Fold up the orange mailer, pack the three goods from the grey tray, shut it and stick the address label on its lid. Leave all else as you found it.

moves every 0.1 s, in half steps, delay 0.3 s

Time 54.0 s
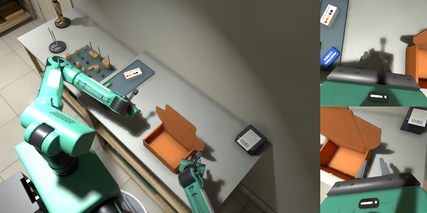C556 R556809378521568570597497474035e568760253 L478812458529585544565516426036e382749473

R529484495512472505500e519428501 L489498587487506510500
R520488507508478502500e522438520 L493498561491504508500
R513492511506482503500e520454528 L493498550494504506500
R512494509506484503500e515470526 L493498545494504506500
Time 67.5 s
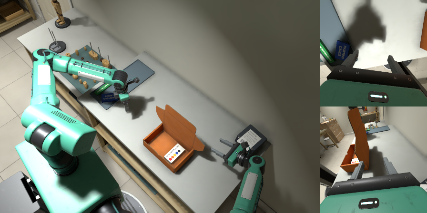C556 R582799394432534564568500573059e572760281 L459812465500600500536500407093e370737472

L414512576500518500500
L420532570500518500500
L441536554501514502500
L471520526
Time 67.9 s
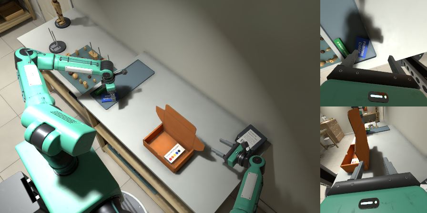C556 R582799394432535564568500573059e572760281 L440813482501600500524500403093e354730466

hold
L501496497502500499500
hold
hold
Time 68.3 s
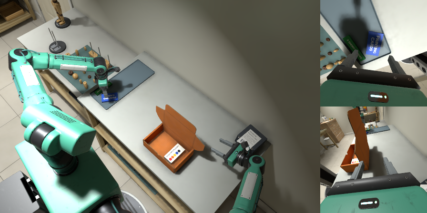C556 R581799394432535564568500573059e572760281 L430819491500600500516500401093e349728463

L507530501500500500496
L514564504
L513582502500502500496e542528522
L508576502
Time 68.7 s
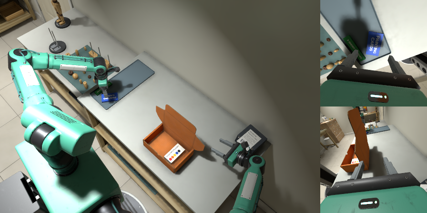C556 R581799394432535564568500573059e572760281 L431819491500600501516500401093e348728463

L503554501502500499496
L498534497
L499514498500500500496
hold
